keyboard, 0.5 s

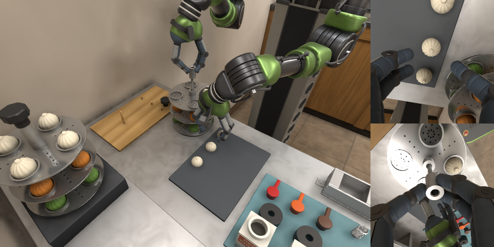R 9 340 596, 11 99 -5, 95 -9 31, 10, tips 0 -14 144, 12 13 146, -12 14 146. L 68 485 460, 0 100 0, -85 0 53, 47, tips 0 32 145, 12 -31 147, -12 -31 146. Base. Camera 575, -2 70 72, 100 3 0

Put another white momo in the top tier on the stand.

R> f7 x10 L> f12 x1
